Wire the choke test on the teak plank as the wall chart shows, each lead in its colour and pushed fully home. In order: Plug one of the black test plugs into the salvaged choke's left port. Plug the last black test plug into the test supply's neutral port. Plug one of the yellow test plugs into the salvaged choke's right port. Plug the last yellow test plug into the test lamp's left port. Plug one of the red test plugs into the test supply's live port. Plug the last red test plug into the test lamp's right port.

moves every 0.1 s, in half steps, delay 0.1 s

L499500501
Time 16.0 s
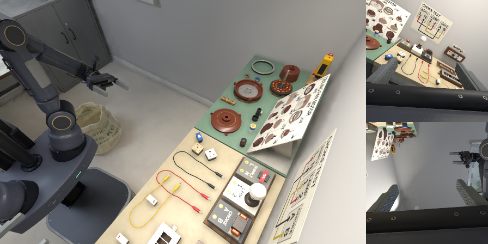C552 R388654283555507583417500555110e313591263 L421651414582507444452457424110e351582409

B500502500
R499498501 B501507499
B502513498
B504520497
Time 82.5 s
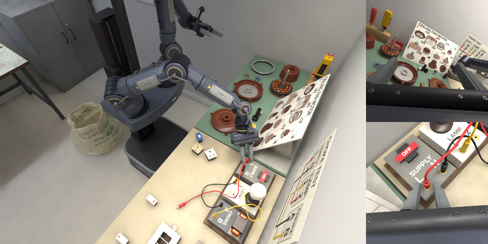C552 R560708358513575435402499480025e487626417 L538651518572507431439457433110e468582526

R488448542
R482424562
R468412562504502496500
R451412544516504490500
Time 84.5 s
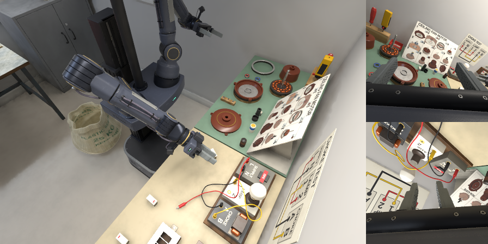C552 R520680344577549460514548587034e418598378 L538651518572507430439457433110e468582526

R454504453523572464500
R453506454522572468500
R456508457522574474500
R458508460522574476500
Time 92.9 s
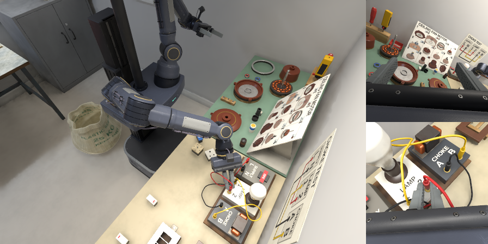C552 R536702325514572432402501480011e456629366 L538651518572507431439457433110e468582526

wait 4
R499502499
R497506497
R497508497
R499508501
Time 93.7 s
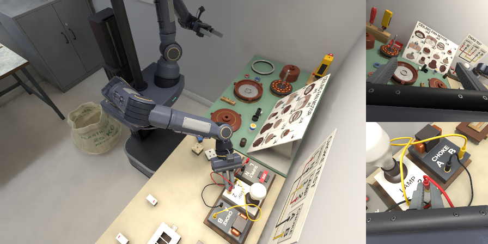C552 R536703325514572432402501480011e456629366 L538651518572507431439457433110e468582526

R499508501
R499508501
R499508501
R497510500
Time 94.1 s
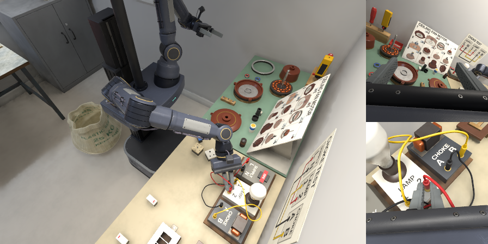C552 R536705325514572432402501480011e456630365 L538651518572507431439457433110e468582526

R497512500
R497512500
R497512500
R497516500
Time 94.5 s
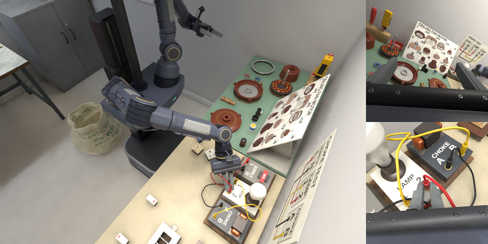C552 R536706325515571431402501480011e457631365 L538651518572507431439457433110e468582526

R497518500
R497520500
R497518500
R497520500
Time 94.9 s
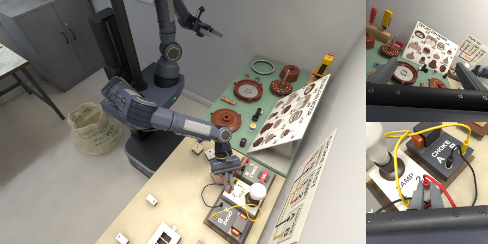C552 R536708325515571431402501480011e457631365 L538651518572507431439457433110e468582526

R499500499501500501500
hold
hold
hold
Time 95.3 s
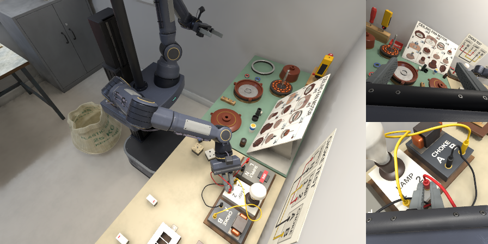C552 R536708325514571431402500480011e457631366 L538651518572507431439457433110e468582526

hold
hold
R497500500503500500515
R497500500503500500513
hold
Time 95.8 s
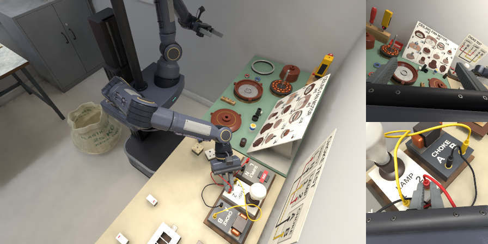C552 R536708325514572432402500480012e457631365 L538651518572507431439457433110e468582526

hold
R498492507
R495482515
R492468530
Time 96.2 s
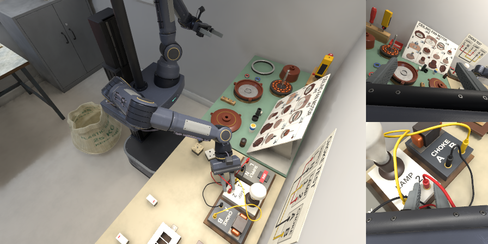C552 R535707326514572432402500480024e457630366 L538651518572507431439457433110e468582526

R489448546
R486434563500500500536
R482424570
R482422573
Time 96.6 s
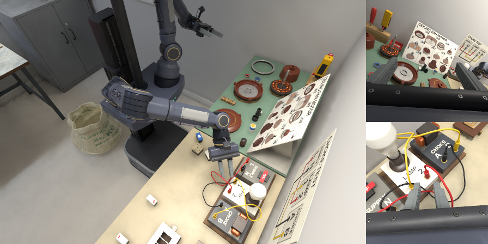C552 R533696336515572432402501480024e454623368 L538651518572507431439457433110e468582526

R483420575
R482426570
R483436561
R488450545
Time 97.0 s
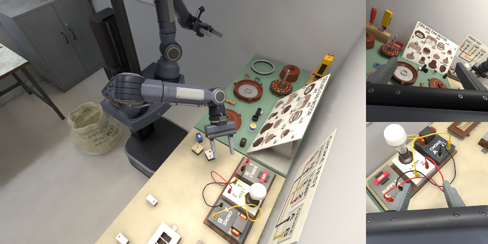C552 R530680351515572432402501480060e450612375 L538651518572507431439457433110e468582526

R492466532
R494480520
R496490507
hold
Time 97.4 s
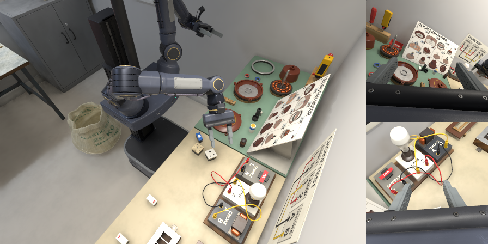C552 R529674357514572432402500480060e448608378 L538651518572507431439457433110e468582526

hold
hold
hold
hold
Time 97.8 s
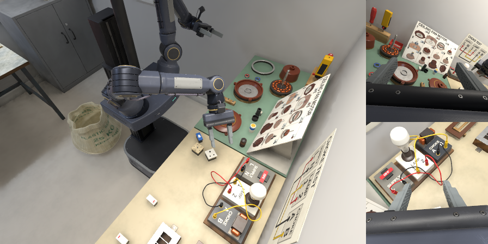C552 R529674357514572432402500480060e448608378 L538651518572507431439457433110e468582526

hold
hold
hold
hold
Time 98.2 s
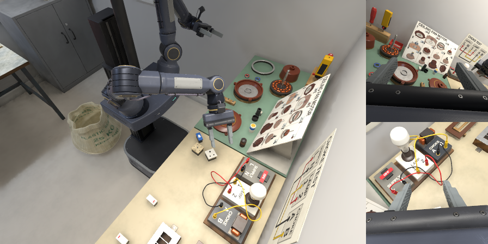C552 R529674357514572432402500480060e448608378 L538651518572507431439457433110e468582526

done
